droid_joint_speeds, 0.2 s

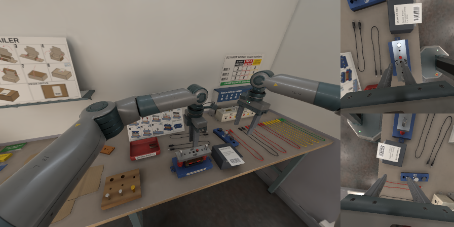R joints 123 72 -115 98 -79 96 -68, 534 -527 999, 0 0 -100, 100 5 0, 76. L joints 95 -13 -84 73 94 -92 0, 533 -241 957, 0 -6 -100, -100 -6 0, 31. Torso joints 626. Base. Camera 143 -25 1376, 84 -20 -50, -24 -97 0

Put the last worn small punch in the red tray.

[0.00, -0.01, 0.00, 0.00, 0.00, 0.00, 0.02, 0.41, -0.16, -0.08, -0.12, -0.01, -0.14, 0.10, 0.04, 0.76, 0.000, 0.000, 0.000, 0.00]
